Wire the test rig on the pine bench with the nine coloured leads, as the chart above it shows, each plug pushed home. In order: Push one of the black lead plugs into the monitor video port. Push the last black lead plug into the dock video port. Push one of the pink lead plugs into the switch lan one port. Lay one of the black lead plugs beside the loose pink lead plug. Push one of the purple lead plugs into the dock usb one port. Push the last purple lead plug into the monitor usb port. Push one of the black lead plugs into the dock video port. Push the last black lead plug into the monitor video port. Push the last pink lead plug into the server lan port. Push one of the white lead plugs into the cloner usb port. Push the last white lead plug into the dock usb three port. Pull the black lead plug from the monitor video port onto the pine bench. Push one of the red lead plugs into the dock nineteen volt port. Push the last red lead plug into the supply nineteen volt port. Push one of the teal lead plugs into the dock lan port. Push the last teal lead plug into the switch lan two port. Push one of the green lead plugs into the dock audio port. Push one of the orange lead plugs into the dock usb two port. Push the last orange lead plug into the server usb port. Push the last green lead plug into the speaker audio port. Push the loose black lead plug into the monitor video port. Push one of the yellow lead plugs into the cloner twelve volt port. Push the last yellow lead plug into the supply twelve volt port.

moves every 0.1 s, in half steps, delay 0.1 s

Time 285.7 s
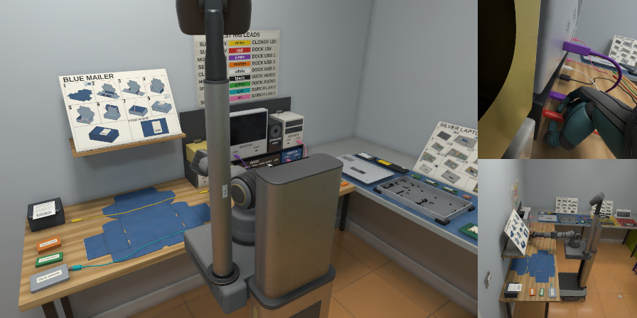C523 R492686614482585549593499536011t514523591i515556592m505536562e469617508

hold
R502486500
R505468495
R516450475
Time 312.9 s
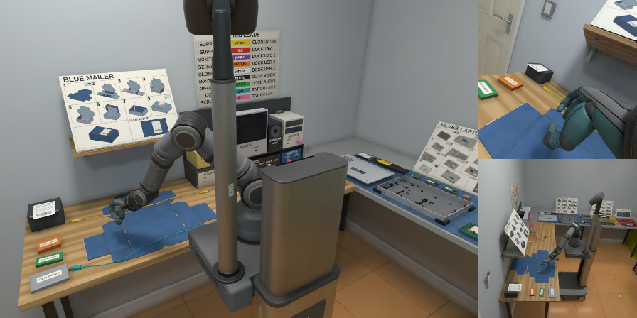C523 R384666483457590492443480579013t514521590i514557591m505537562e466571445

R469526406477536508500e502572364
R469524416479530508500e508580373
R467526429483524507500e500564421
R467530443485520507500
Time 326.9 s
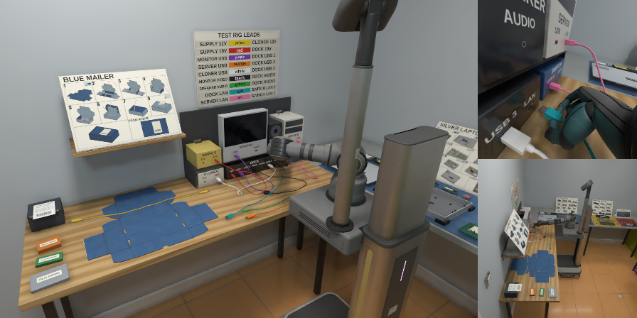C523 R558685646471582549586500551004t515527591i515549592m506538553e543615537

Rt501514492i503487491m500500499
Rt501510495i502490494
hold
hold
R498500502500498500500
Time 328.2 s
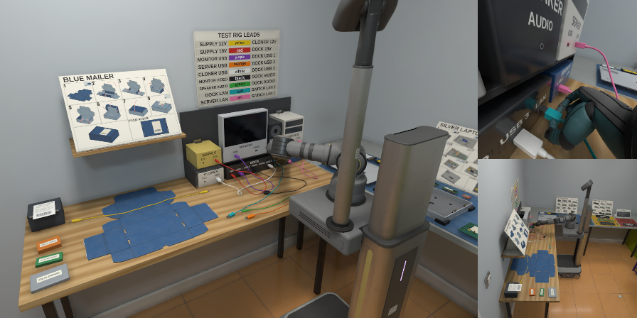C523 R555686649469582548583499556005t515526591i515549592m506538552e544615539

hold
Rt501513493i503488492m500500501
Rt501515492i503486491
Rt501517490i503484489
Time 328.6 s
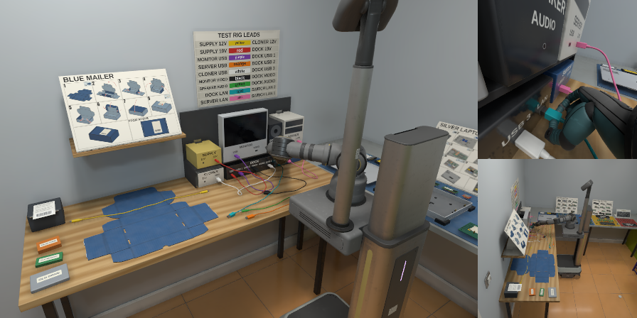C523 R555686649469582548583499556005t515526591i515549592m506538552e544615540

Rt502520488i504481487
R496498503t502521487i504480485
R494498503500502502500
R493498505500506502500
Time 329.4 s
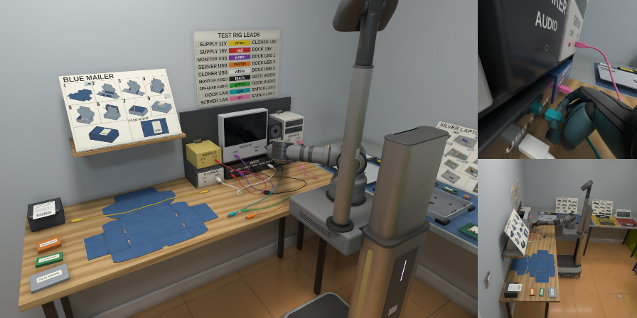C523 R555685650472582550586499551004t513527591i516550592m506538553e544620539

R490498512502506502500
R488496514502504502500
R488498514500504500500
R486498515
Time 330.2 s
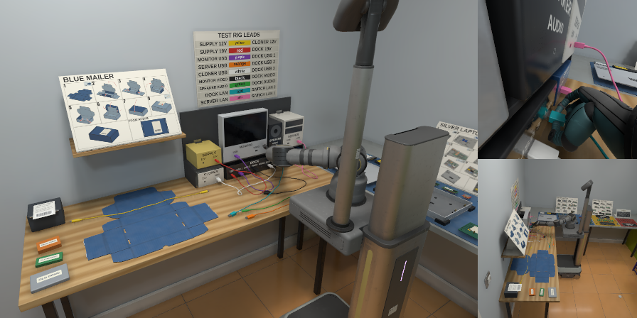C523 R554685652474582552589499546004t510527590i516550592m506538553e545624540

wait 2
R491498506502502502500t508521487i505479483
R491498508
R489498508504506501500
R492498510504506501500
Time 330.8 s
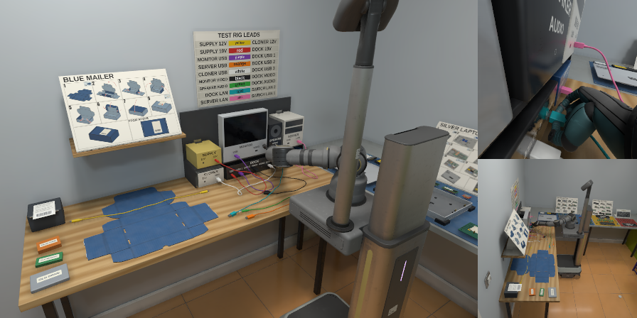C523 R553685653474581553589499545004t510527590i515550592m506538553e545625540

R491498508504506501500
R493498507502504502500
R493498505502504502500
hold
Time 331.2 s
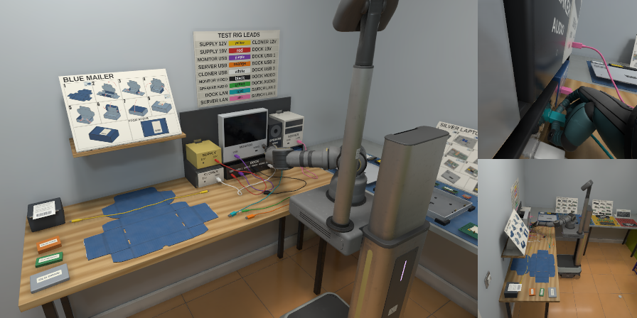C523 R553685653476580555591499541004t510527590i515550592m506538553e545627540

hold
hold
R493498507502498502500
hold
R492498510
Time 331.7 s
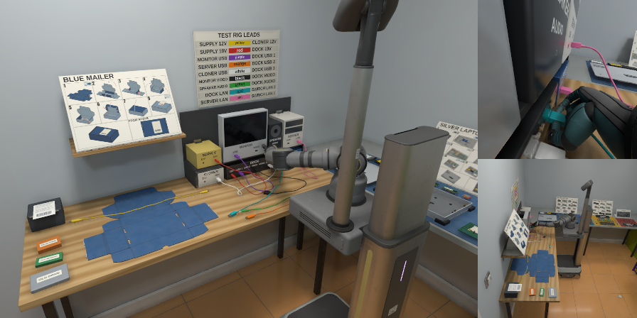C523 R553685653476579556591499541004t510527590i515550592m506538553e545627539

R492498510502500502500
hold
hold
R492498510502498502500
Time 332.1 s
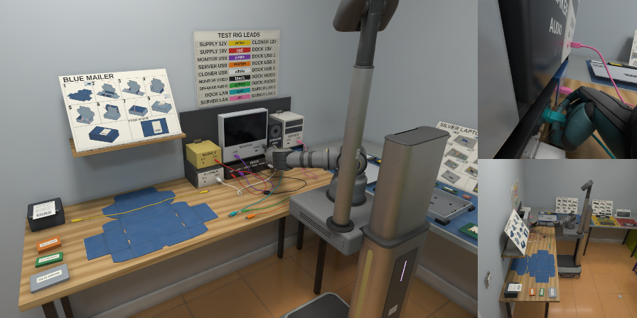C523 R553685653476579557591499540004t510527590i515550592m506538553e545628539

hold
Rt509521487i505479484
hold
R493498505
R496498503t507517491i504483489
R498498500t502506498i501494497
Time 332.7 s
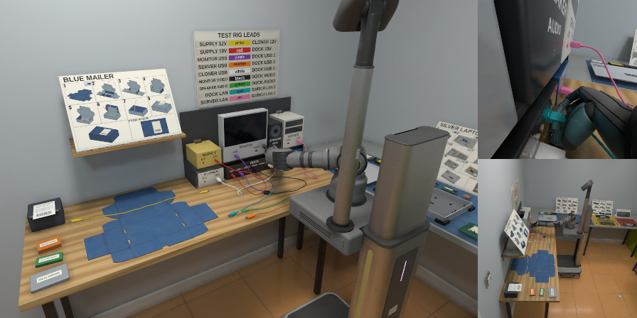C523 R553685653475578557591499541004t511527590i515550592m506538553e545627539

R498498498t500499500i500501500
Rt500498500
Rt500497500i500502500
Ri500502500
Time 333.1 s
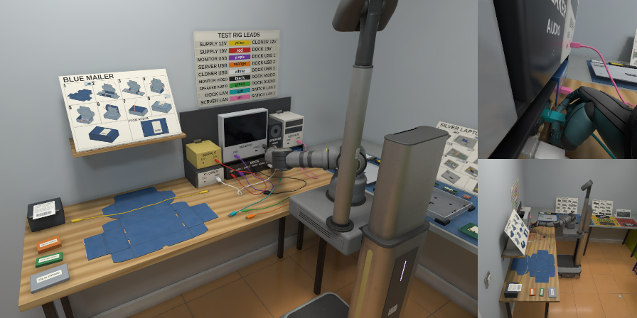C523 R553685653475578557591499541006t511526590i515552593m506538553e545627538

Rt499493500i499506499m500500501
Rt501491501i499506499m500499505
Rt503491501
Rt505493501i500501500m500500505
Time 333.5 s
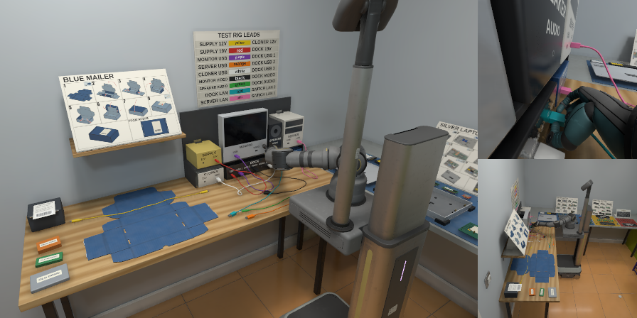C523 R553685653475578557591499541012t510522590i514557592m506537555e545627539

Rt505494501m500500505
R496496499
R497484494t504494501m500499504
R498466490t502496501
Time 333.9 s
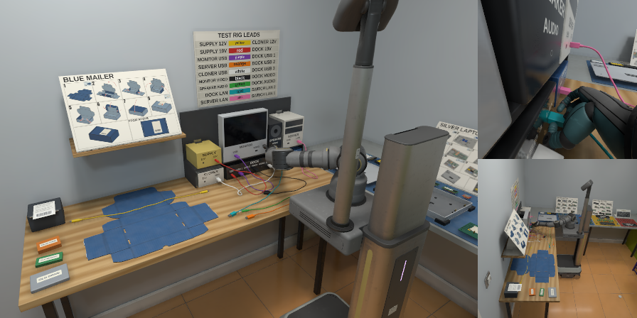C523 R553685653475578557591499541013t514521590i514557592m506537560e545626538

R502444479500496500500t500498500i500499499
R510430468500490500500t498504499i500496498m500500499e480432467
R518424444500480500500t499507498i501493497m500500497e481390453
R521428423500472500500t499502500i500502500m499500500
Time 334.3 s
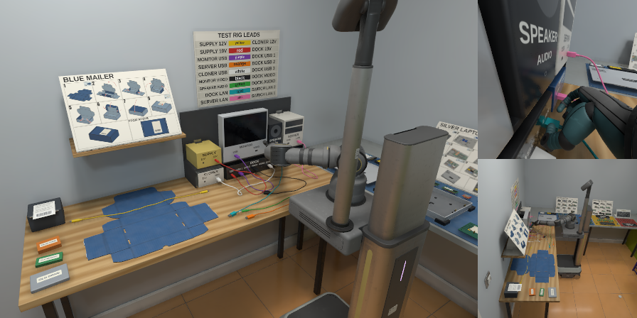C523 R554675649472578556589500545013t515520590i515555591m506536562e541615533

R520438409498466498500m500500501
R516450410497464496500i499505502
R503456412497462496500e607308507
R480460412499458496500e614346502
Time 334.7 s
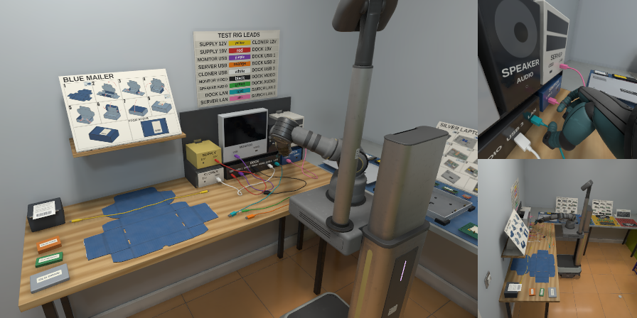C523 R557665633462579549579499562013t514521590i514558591m505536562e551580530

R452466413500452498500e596392489
R426476418500450498500e570428483
R409488425498450500500e546456484
R398496427498452500500e532472486
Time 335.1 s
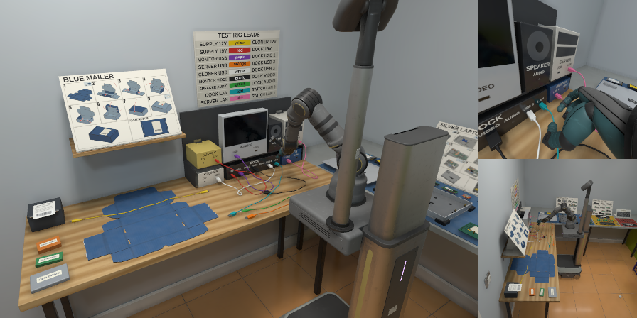C523 R548659617452579537558497581013t514521590i514558592m506536562e565564527

R397500425498452500500
R400502420498452498500
R412502414498452498500
R420506407498452498500
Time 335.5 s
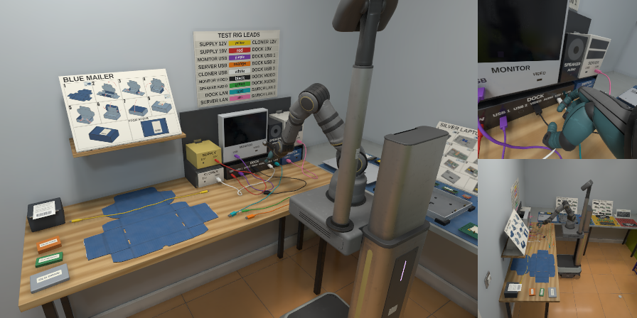C523 R529659603444580521532498595013t514521590i514558592m506536562e569561525

R429506399498452500500
R438508393498452500500
R447510387498452498500
R453512382500452498500
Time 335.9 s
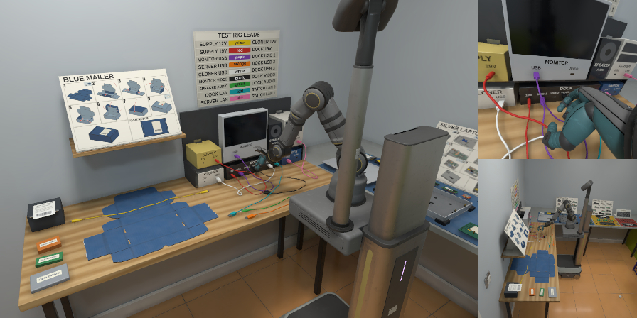C523 R517661584441581504504498600013t514521590i514558592m506536562e572559523

R456514380500450498500
R458514377498452498500
R458516379498452498500
R459518381498452498500e487504484
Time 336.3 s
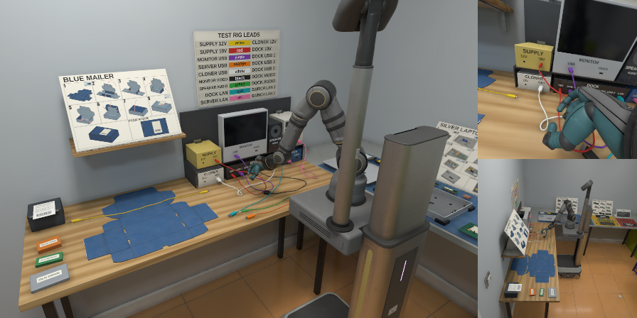C523 R509663562444582487475498597013t514521590i514558592m506536562e573558520

R456532392498452498500
R457554406498454498500
R461574428498458500500
R466580447498464500500
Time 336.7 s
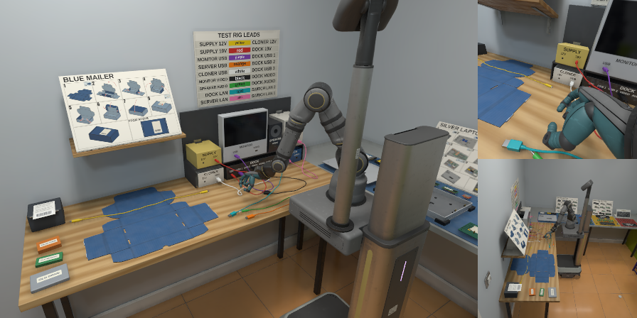C523 R501670543451582471448499586013t514521590i514558592m506536562e565563520

R476572468498474500500
R487556484498482500500
R495536497
R500518502500496500500
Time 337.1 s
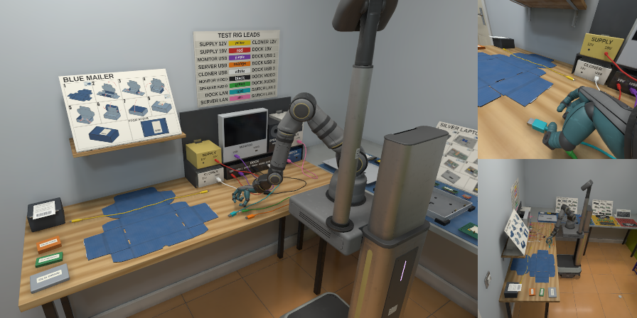C523 R497682537456582463435500576013t514521590i514558592m506536562e556571524

hold
hold
hold
R493508495
R486516488
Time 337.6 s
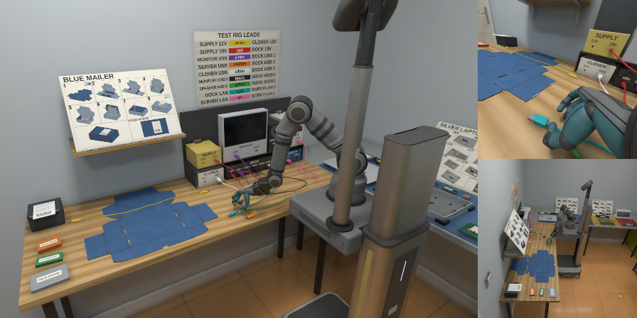C523 R497684537457582463435500576013t514521590i514558592m506536562e555572524

R481524483
R483526485500498500500
R488528490
R495526495
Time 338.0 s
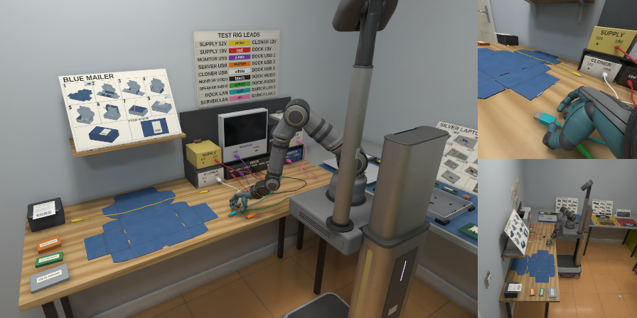C523 R494688534457582462434500575013t514521590i514558592m506536562e552577523

R498520498e485520495
R500514500e489514494
hold
hold
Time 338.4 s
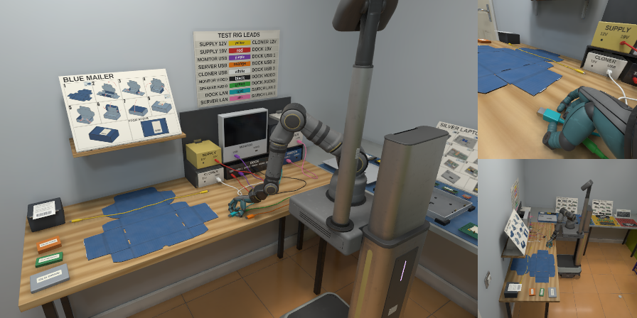C523 R493691533457582462434500575013t515521590i514558591m506536562e550579522

hold
Rt500505501i500496501
hold
Ri501495500
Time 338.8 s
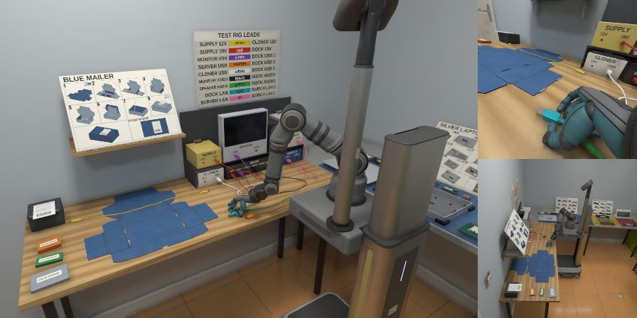C523 R493691533457582463434500575011t515522590i514556591m506536562e550579522

Rt499498500i501495500
Ri501495500
Ri500496500
Ri500496500
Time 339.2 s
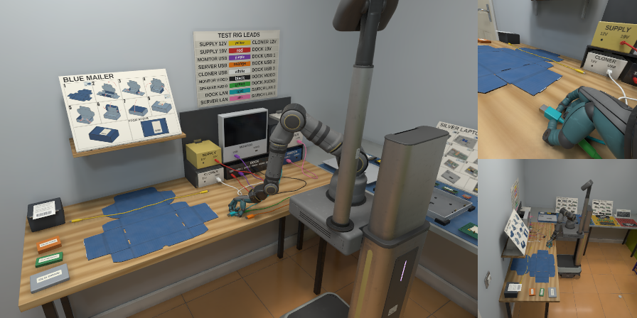C523 R493691534457582463434500575007t516523590i516550591m506536562e550579522

Ri500496501
Rt499499500i500500501
Rt500508497i501494496m500500499
Rt501517493i503487491m500500497
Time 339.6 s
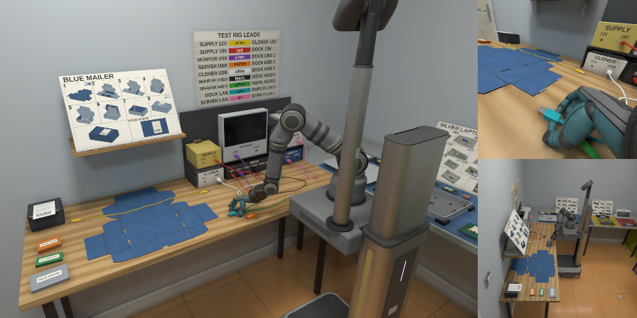C523 R493691534457582463434499575007t515522590i516548592m506536562e550579522

Rt502521490i504483487
R502496502498502500500i504483488m500500497
R504480501498504500500t501521489i504481487m500500497
R508462509498508500500
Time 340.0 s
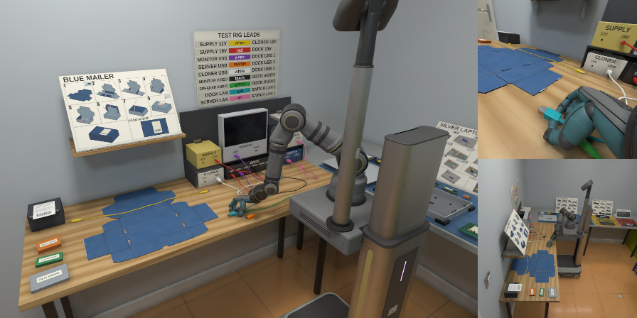C523 R493691533457582462434500575005t516525590i515549591m506536559e550578522

R518450521500514500500t501517491i504483489m500500497
R530448541500524500500t501512493i503487491
R543448559500532500500t501509495i502490493m500500497
R551450572500538500500
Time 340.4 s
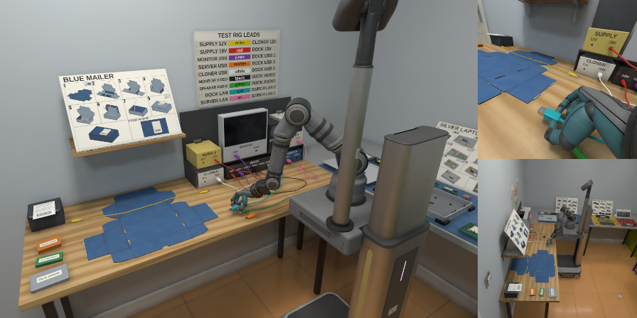C523 R497683538453582467442500582004t515526591i515549592m506536555e556570521

R558452577500542500500t500510495i502488493
R560454577500544500500t500512494i502486492m500501499
R562458576500546500500t501514493i502485490
R564466576500546500500t502516492i500483488m500501499e534474486
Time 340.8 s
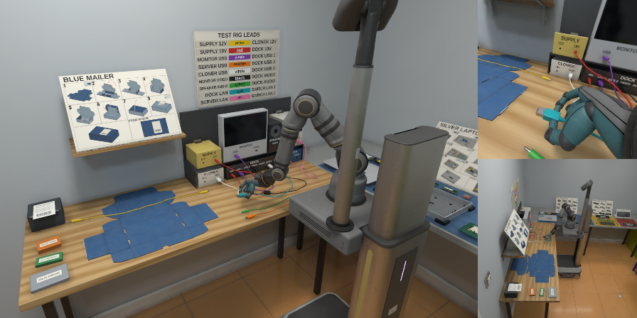C523 R506674551446582480465500594004t514526590i518548592m506537553e564563521

R568474573500546500500t503518490i502482486e526480487
R570482571500546500500t504520488i505480484e521486492
R573488570502546498500
R575494570502546498500
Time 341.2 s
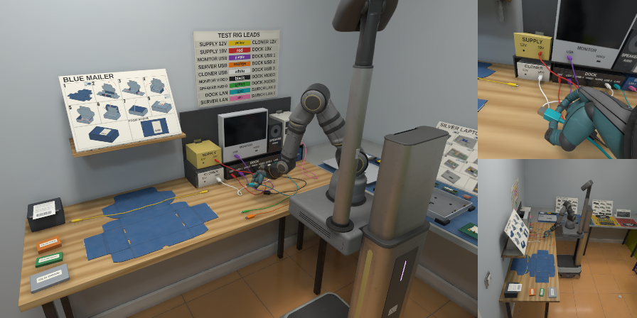C523 R518670565442581495492500600005t515526591i515548592m506538553e569560520

R577498570500546498500i505480484
R579500569500546500500
R579502569500546500500t502519489i505481486
R579502567502546500500t502515491i504484488
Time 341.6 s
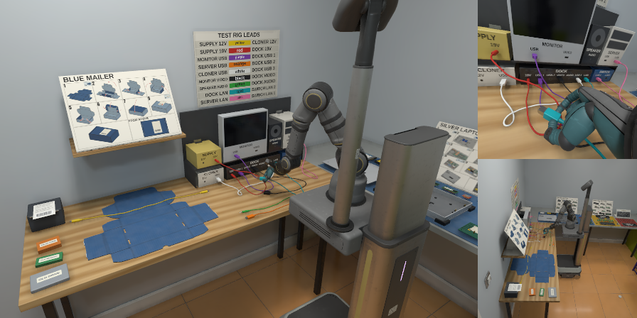C523 R532669577444582511520500598005t516526591i515548592m506538553e570560522

R579502567500548500500t501513492i503486490
R577502570500546500500t502515491i504484488
R575504570500546500500t501517490i504482487
R571504577502544498500i504483487e475520517
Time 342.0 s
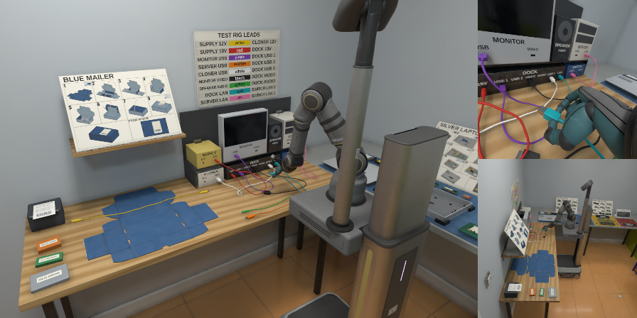C523 R546670589449582526547501588005t516526591i515548592m506538553e569561525

R568508585500544498500t501513493i503486490e467528520
R562510597500544500500t501511494i503488492
R560514607500542500500t501513493i503486490
R553516613502540500500t501515491i504484488
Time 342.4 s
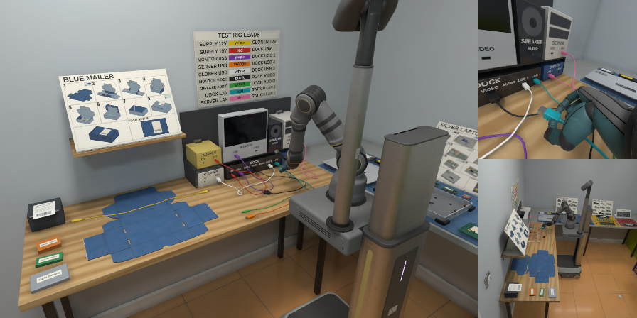C523 R558671605458582539569501573005t516526591i515548592m506538553e563567529

R547518614502536498500t501517490i504482487
R538518609502530500500t502519489i505481485
R530518600500522500500t502520488i505480484
R525518593500514500500e442606516
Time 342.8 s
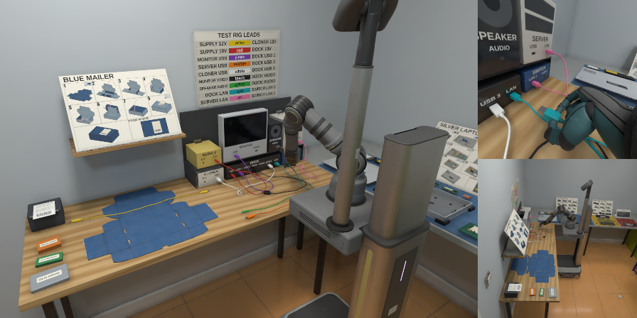C523 R567675627468582548583500555005t516526591i515548592m506538553e554580536

R518518590500508500500e433638502
R515516587502504500500e451634509
R519514586502504500500e481610528
R533514582
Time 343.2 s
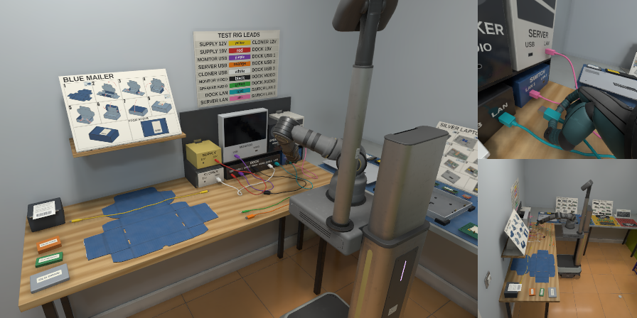C523 R570678641470582549585500552004t516526591i515548592m506538553e545602539

R548512577
R559508569500502500500
R566506563
R563508556
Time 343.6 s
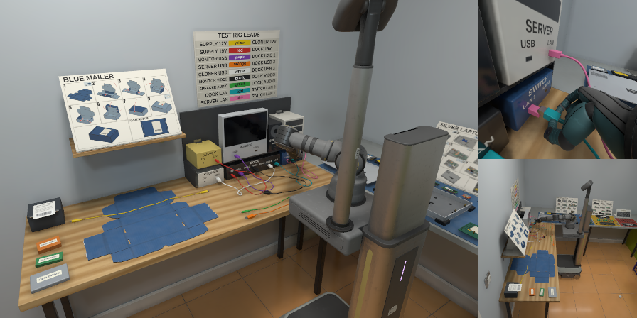C523 R578680654471582549586500551005t516526591i515548592m506538553e551607551

R555510547t502523486i505478484
R543514535
R533518527t501519489i504481487
R524520522t500515492i503485490m500501499
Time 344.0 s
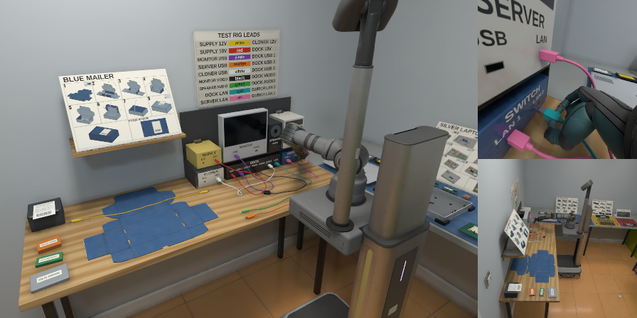C523 R587682662471582549586500550005t516526591i515548593m506538553e559608559

R522518519t500512494i502488493
R515514514
R508508509
hold
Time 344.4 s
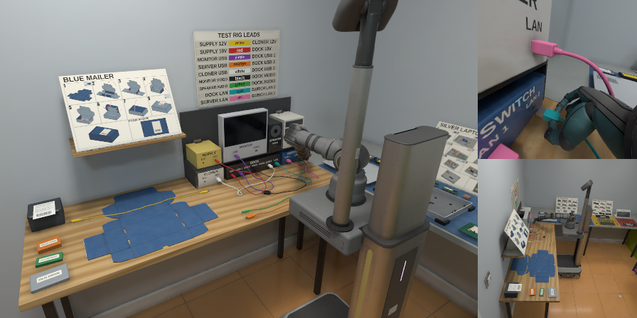C523 R591685665471582549586500550005t515526591i517548593m506539552e561610562

hold
hold
hold
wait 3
R500498498t503511495i500488492m500499501
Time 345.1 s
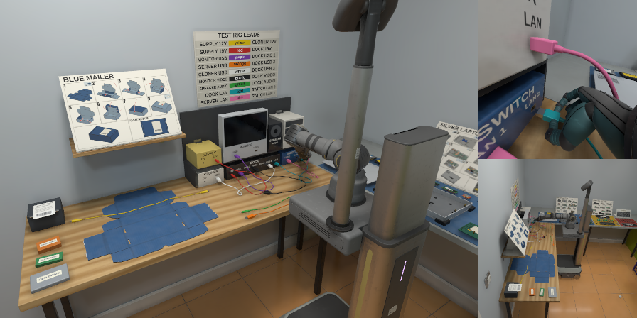C523 R591686665471582550586500550005t514526591i518548593m506539552e562611562

hold
hold
hold
hold
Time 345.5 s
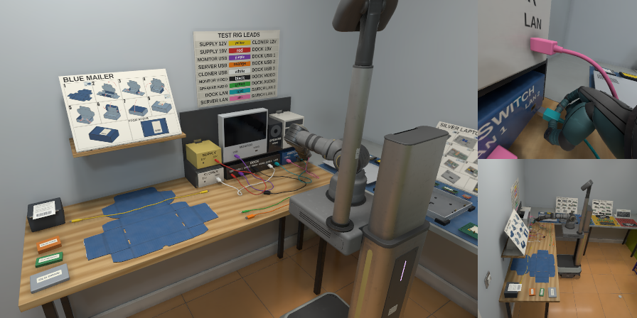C523 R590685665471582550586500550005t516525591i516548593m506538553e561610562

hold
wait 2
R499500506
R498500513
R495500515498500498500
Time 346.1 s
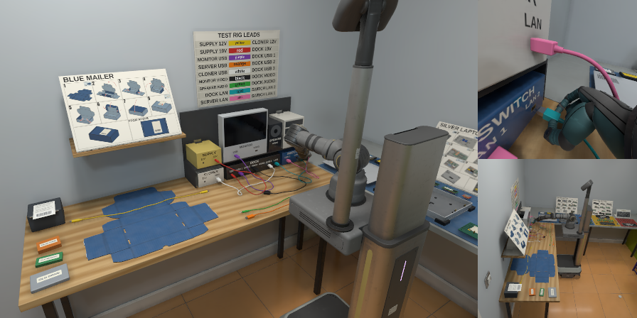C523 R590685666471582550586500550005t516525591i516547593m506538553e561612562

R494500513
R492500512
R496500511
R497500509
